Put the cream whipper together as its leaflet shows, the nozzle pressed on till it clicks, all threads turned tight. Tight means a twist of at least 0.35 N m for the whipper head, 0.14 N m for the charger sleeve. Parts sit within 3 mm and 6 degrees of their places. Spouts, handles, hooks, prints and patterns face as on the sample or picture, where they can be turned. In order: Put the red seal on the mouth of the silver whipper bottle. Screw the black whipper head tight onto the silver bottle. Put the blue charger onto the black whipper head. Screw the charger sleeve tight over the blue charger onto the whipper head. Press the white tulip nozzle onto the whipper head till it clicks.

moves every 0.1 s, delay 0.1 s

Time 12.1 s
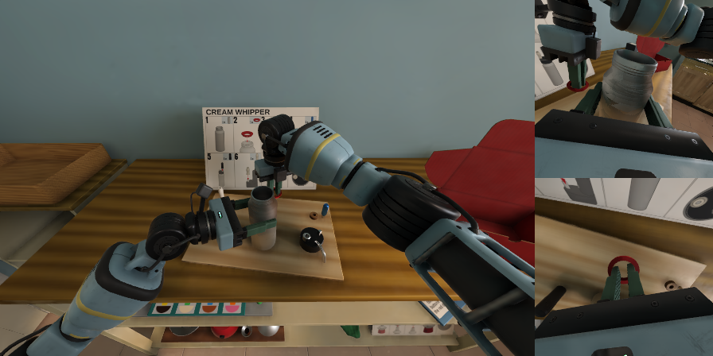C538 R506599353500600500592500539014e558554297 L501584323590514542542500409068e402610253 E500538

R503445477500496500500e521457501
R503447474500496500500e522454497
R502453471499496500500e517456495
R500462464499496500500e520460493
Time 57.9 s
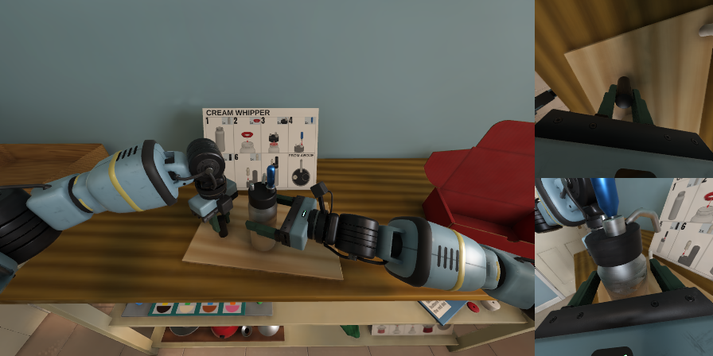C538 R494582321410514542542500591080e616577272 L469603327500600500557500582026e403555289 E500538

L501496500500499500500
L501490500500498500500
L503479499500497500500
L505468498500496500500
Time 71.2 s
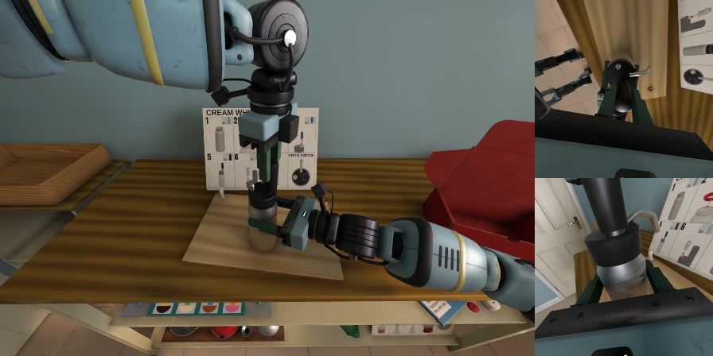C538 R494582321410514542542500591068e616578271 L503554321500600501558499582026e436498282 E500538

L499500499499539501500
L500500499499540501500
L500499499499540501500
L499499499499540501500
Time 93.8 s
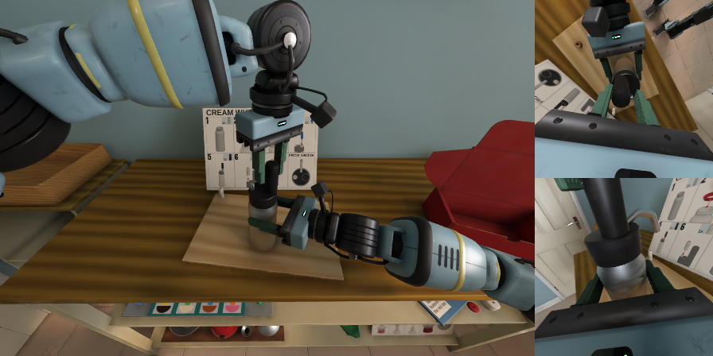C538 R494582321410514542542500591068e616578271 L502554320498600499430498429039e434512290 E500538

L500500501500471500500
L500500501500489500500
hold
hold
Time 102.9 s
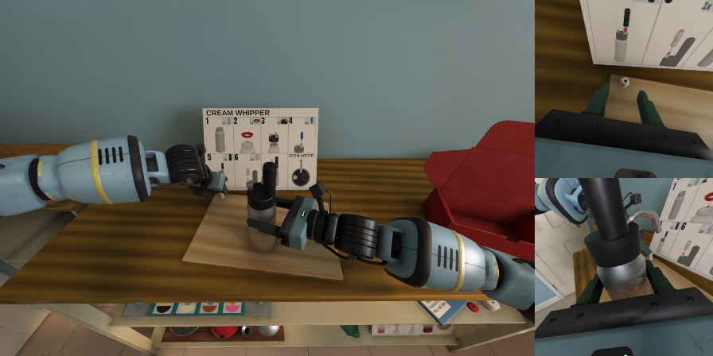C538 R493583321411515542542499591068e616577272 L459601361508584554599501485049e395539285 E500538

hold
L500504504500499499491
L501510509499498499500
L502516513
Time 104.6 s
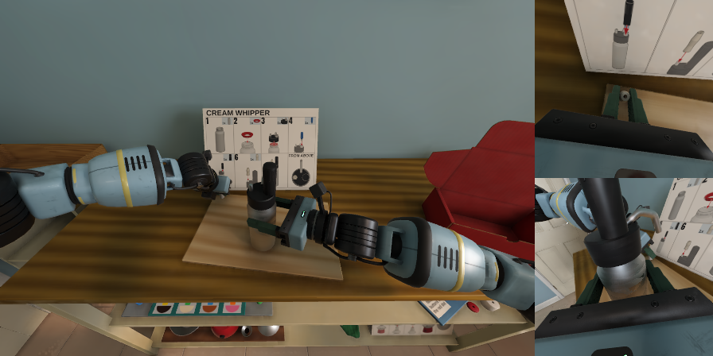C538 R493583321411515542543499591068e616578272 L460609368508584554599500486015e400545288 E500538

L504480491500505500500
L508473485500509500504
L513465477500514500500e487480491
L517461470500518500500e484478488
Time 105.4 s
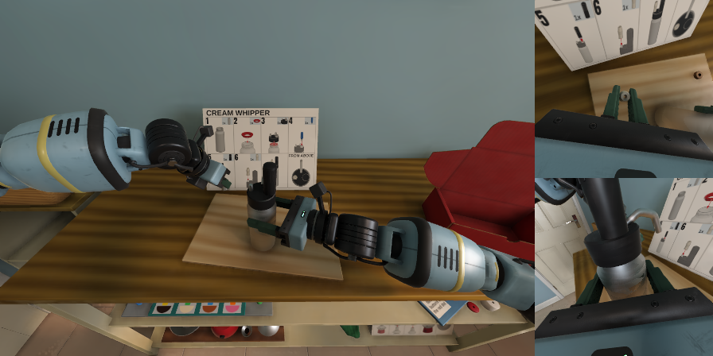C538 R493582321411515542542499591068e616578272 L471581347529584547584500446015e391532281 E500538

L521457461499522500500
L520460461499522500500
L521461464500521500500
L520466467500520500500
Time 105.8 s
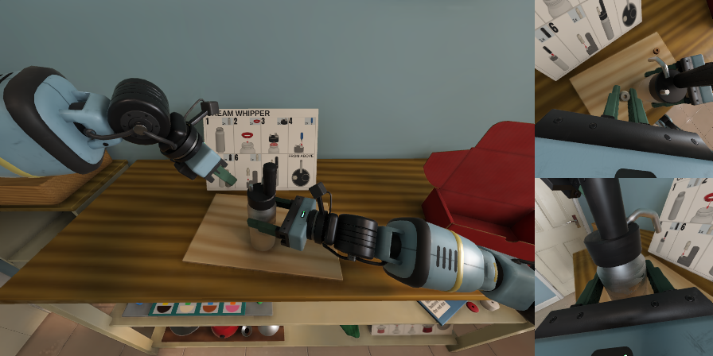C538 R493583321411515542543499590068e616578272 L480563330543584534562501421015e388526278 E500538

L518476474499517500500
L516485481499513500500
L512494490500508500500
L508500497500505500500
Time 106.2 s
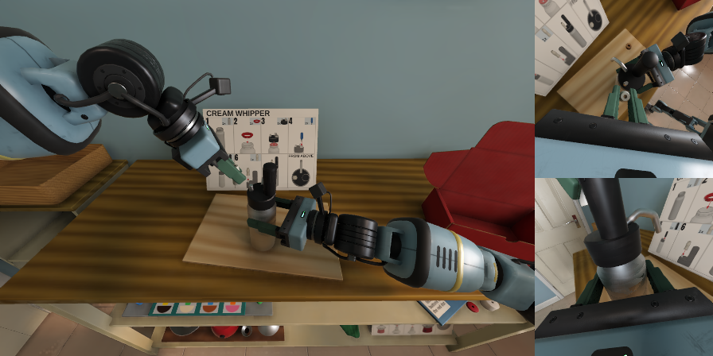C538 R493583321411515542543499590068e616578272 L488554320549584523542501409015e391522278 E500538

L504502500
hold
L500500500
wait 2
L502501502
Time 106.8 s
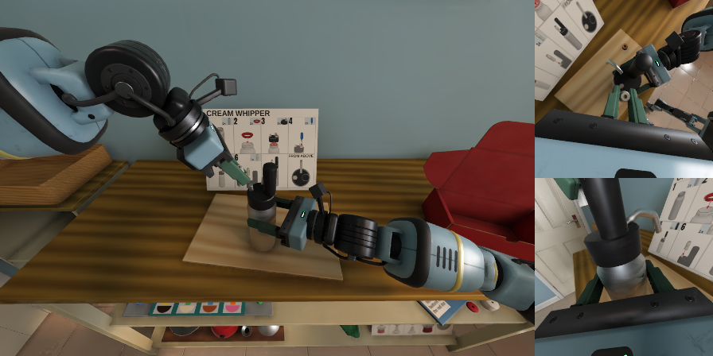C538 R493583321411515542543499590068e616578272 L490554319550584522539500408015e392523279 E500538

L505502504499500499500
L508504505
L510505505500500500500
L508507505
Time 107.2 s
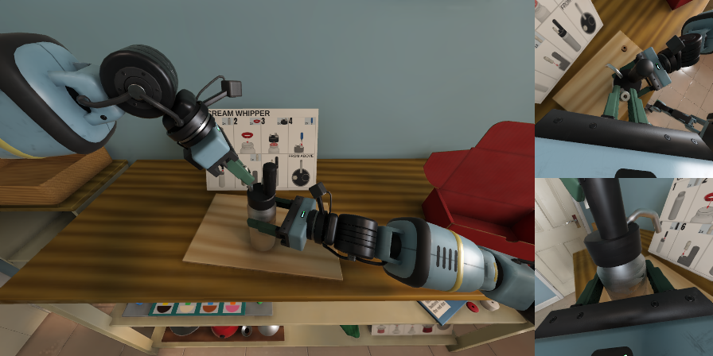C538 R493583321411515542543499590068e616578272 L492555321551584521539499408015e394523281 E500538

L505507503
L502505501
L500504500
L500502500e499499499
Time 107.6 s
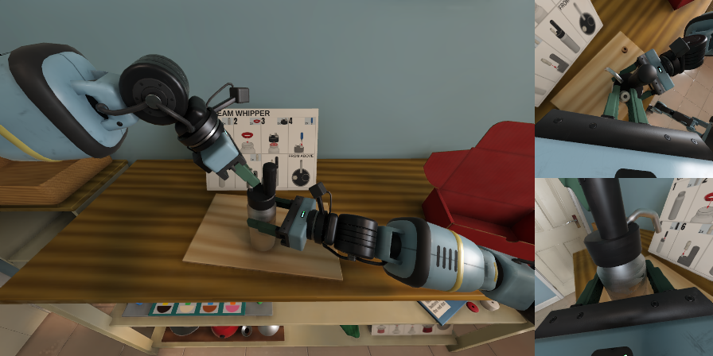C538 R493583321411515542543499590068e616578272 L494558322550584521539500408015e396524282 E500538

Le501496499
hold
L500500500
hold
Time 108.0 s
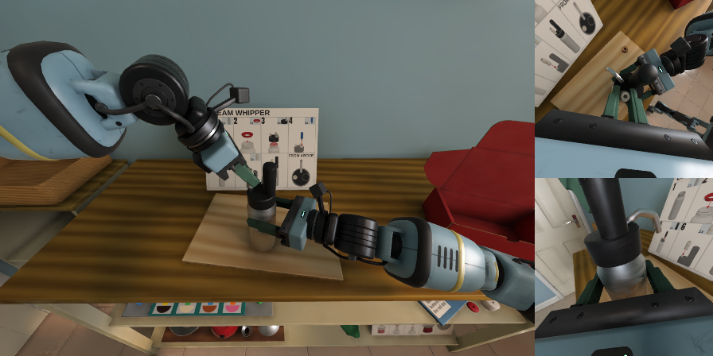C538 R493582321411515542543499590068e616578272 L494558322550584521539500408015e396523282 E500538

L500502500
L500505500
L500507500
L500508500
L500510500
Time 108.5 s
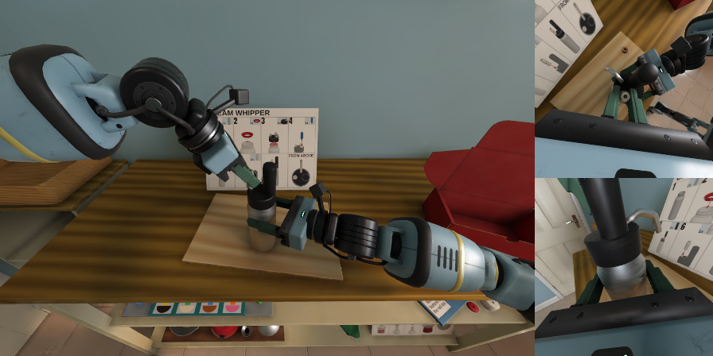C538 R493583321411515542543499590068e616578272 L494558322551583522539500408015e396523282 E500538

L500512499
L500512499
L500513499
R500500500500500500500 L500500500500500500500
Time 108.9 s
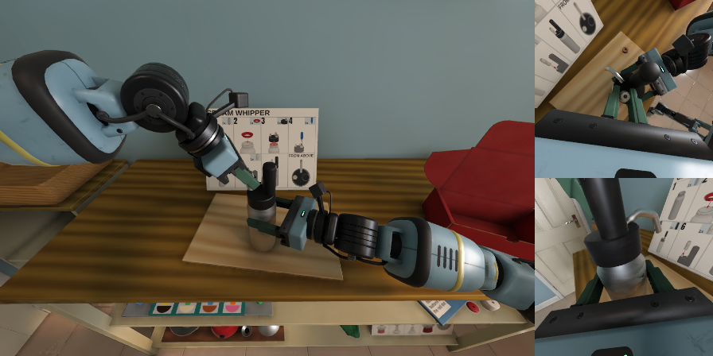C538 R493583321411515542543499590068e616578272 L494560322551583522539500408015e395524282 E500538

L500500500499500501500
hold
hold
hold
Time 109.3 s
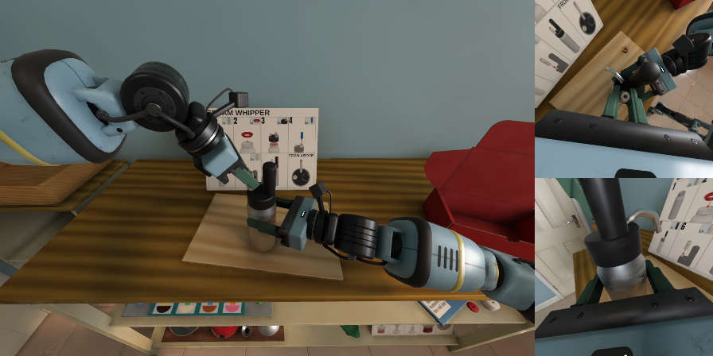C538 R493582321411515542543499590068e616578272 L494559322551583522539500408015e395524282 E500538

hold
L500505500499501501500
L500509499
L500513499
L500516499
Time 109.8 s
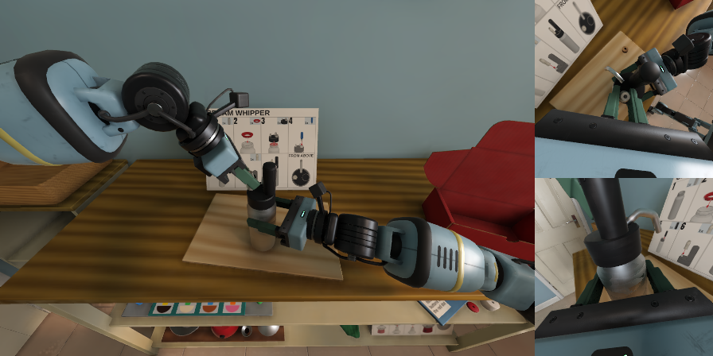C538 R493583321411515543543499590068e616578272 L494560322551583522539500408015e395524282 E500538

L500518499
L500519499
L500516499
L500512499
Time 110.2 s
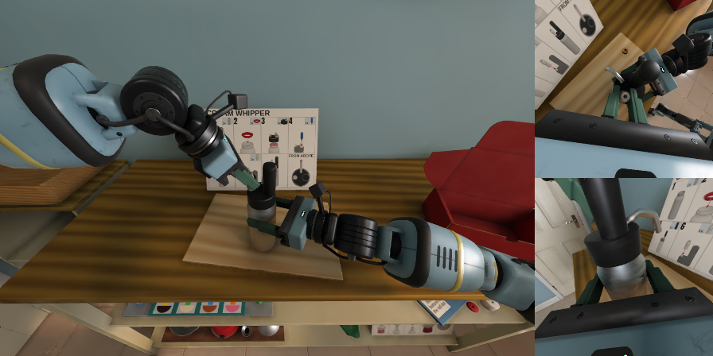C538 R493583321411515543543499590068e616578272 L494560323552582523539501408015e395525282 E500538

L500508499
L500506500498500502500
L500505500
hold
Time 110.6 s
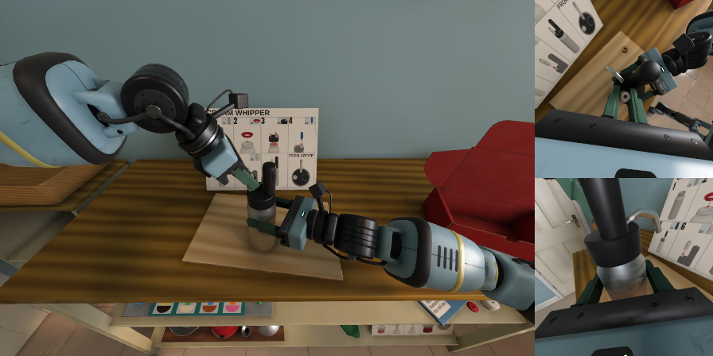C538 R493582321411515542543499590068e616578272 L494560322551583522539500408015e395525282 E500538

hold
L500509499
L500514499
L500518499
L500522499
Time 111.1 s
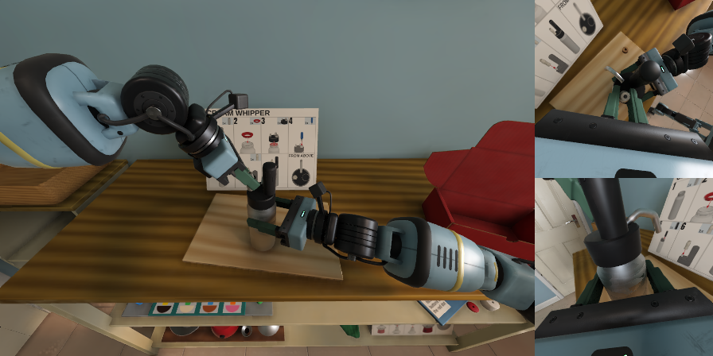C538 R493583321411515543543499590068e616578272 L494560323552582523539501408015e395525282 E500538

L500525499
R500500501 L500522500
L500517499
L500512499
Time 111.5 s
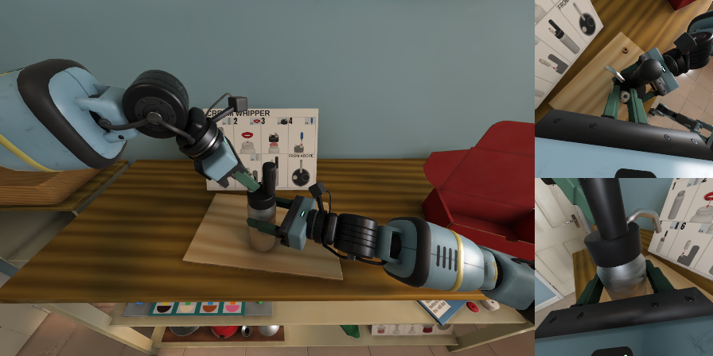C538 R493583321411516543543499590068e616578272 L494561323552582523539501408015e394526283 E500538

L501508499
L500504500
L500503499
hold
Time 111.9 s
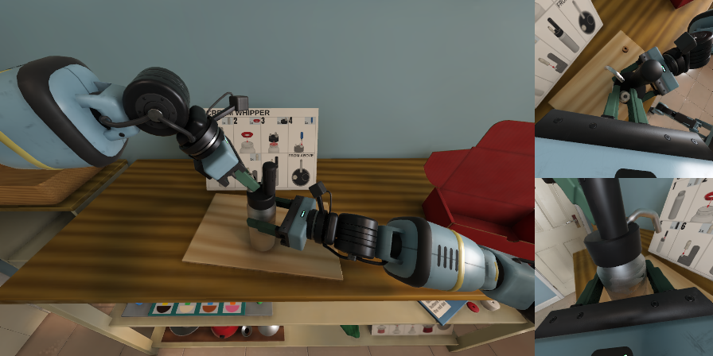C538 R493582321411516542543499590068e616578272 L494561322551583522539500408015e395525282 E500538

hold
L500501499
L500500499e500496499
hold
L500499500
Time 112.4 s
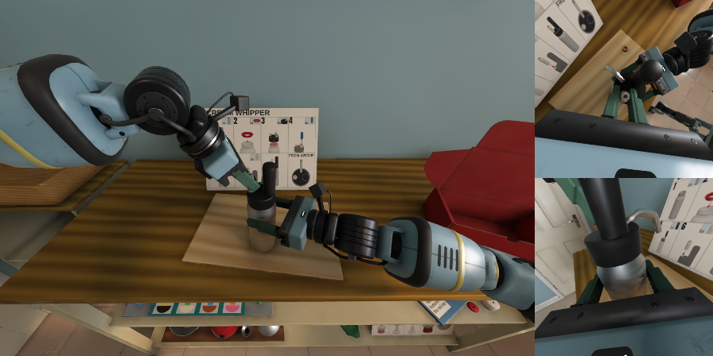C538 R493582321411515542542499591068e616577272 L494561322551583522539500408015e395525282 E500538

hold
hold
hold
R500500500500500500536 L500500499500500500510
hold
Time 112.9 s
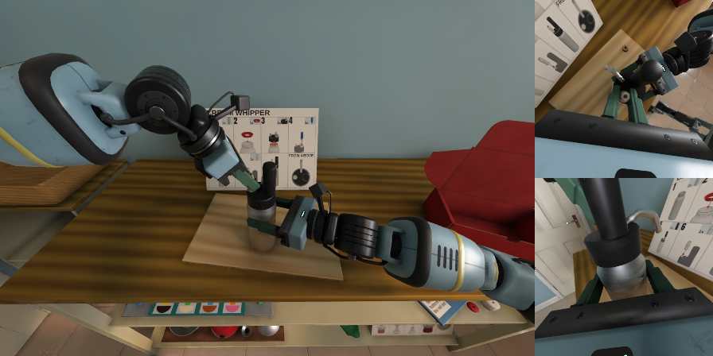C538 R493582321411515542543499591068e616578272 L494561322550584521539500408015e396524282 E500538

hold
R500501500
hold
hold
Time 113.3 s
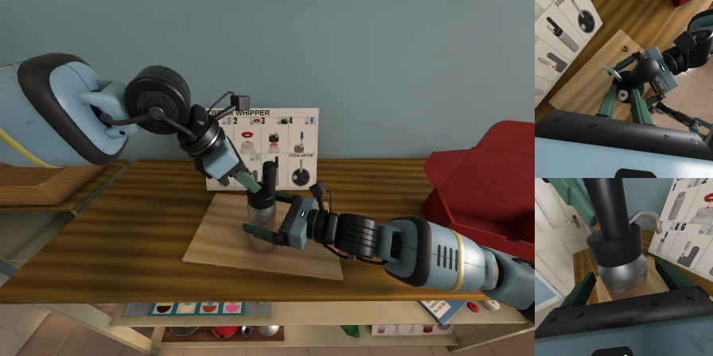C538 R493582321411515542543499590104e616578272 L494561322551584522539500408025e395524282 E500538

L499499500
L497495499499500500500
R501500499 L493491498
R504500497 L486485496
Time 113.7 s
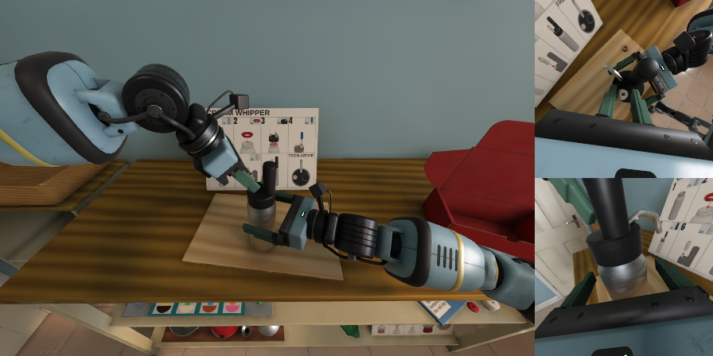C538 R493582321411515542543499590104e616578272 L494560322551584521539500408025e395524282 E500538

R509499495499500501500 L477481494
R516497492e514499486 L465480494
R523495489499500500500e520496482 L456481494
R531493485498500497500e527482480 L454485495
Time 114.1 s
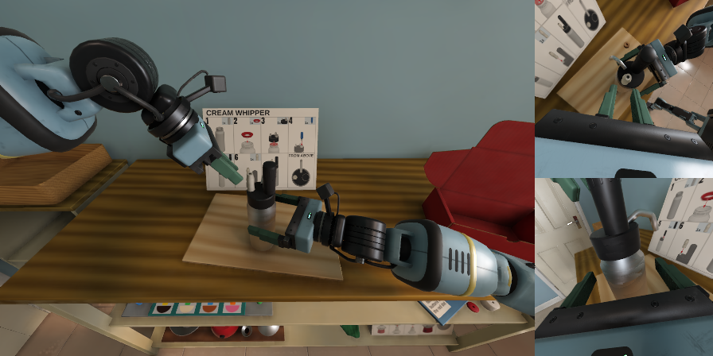C538 R497582319410515542543500590104e619577268 L483552320551584521539500408025e388523276 E500538

R536492483497500493500e532466479 L457491496
R536490484496500491500e530457479 L467494498
R531491485496500491500e524457481 L479497499
R523493489496500492500 L490499500
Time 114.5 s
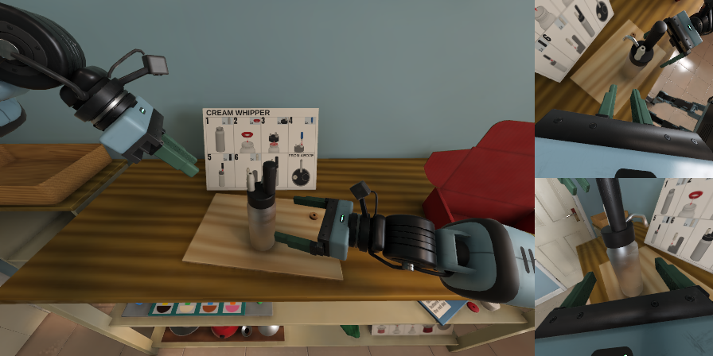C538 R512578312412524541543500590104e632565259 L465547318551584521539500408025e376525266 E500538

R515496493496500494500
R507498496 L500500500500499501500
R502500499
L500500500500500500500
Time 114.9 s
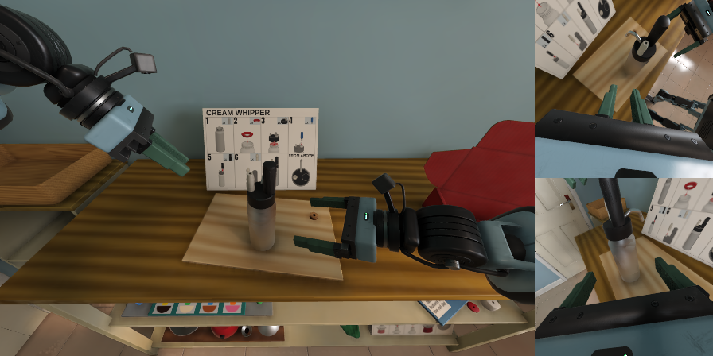C538 R520576308415534540543500590104e637554254 L462547318550584521539500408025e375526265 E500538

hold
hold
hold
hold
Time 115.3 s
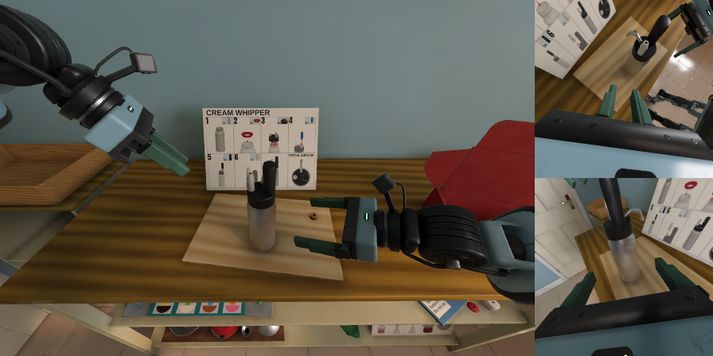C538 R520576308415534540543500590104e637554254 L462547318550584521539500408025e375526264 E500538

hold
hold
hold
hold
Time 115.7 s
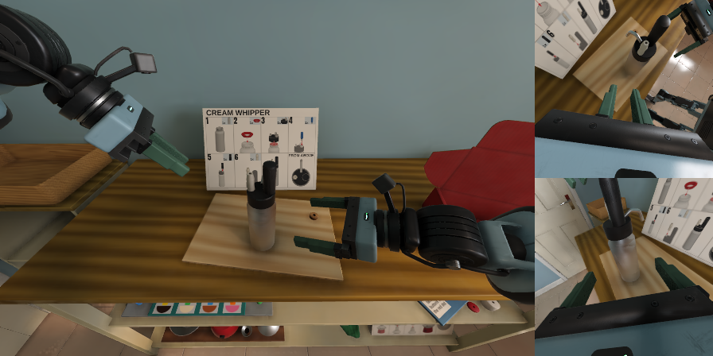C538 R520576309415534540543500590104e637554254 L462547318550584521539500408025e375526265 E500538

hold
hold
hold
hold
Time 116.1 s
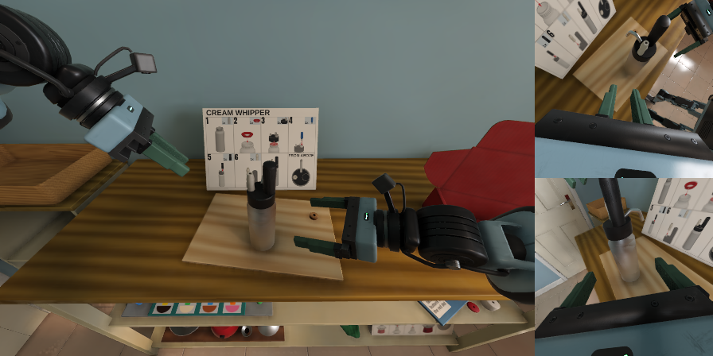C538 R520576309415534540543500590104e637554254 L462547318550584521539500408025e375526265 E500538

done
